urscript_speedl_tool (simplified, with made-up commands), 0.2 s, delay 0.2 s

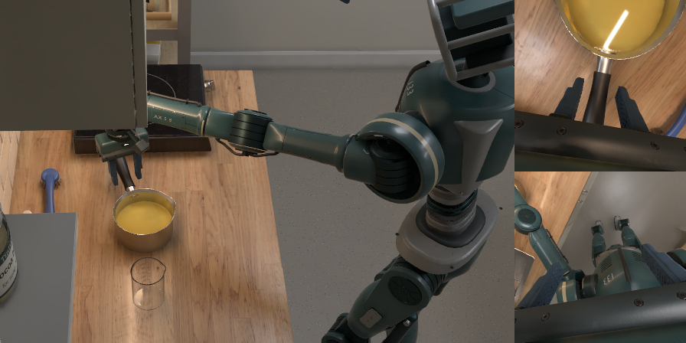R 277 901 1407, 0 100 0, 63 0 78, 110. L -203 1392 1309, 7 99 -14, -90 0 -43, 46. Camera 1468, 5 72 69, 100 -7 0

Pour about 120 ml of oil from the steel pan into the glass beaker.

right: speedl(in_tool([0.000, 0.000, 0.000, 0.00, 0.00, 0.00]), a=5)
right: rq_move(0)
left: speedl(in_tool([-0.004, -0.001, 0.020, 0.00, 0.00, 0.00]), a=5)
left: rq_move(149)
